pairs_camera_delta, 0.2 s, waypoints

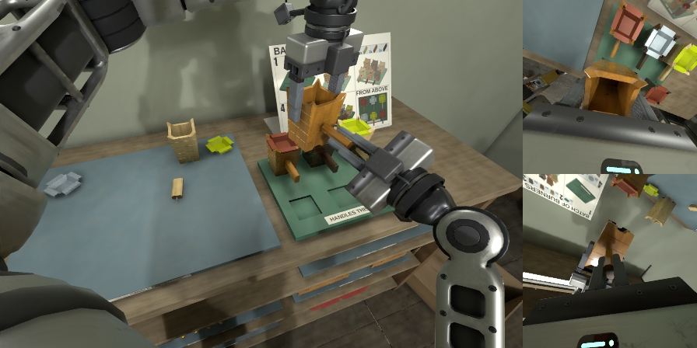R 133 -58 401, -50 -61 62, -66 73 18, 13. L 94 -119 435, -1 70 71, 87 -35 36, 71. Base. Head 26 45. Camera 1338, 0 -71 -71

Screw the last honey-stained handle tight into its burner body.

R: position x=-1 y=-1 z=+0 rotation rx=+0.7 ry=+0.3 rz=-0.7 grip=+21 | L: position x=+0 y=+0 z=+0 rotation rx=+0.0 ry=+0.0 rz=-0.1 grip=-10
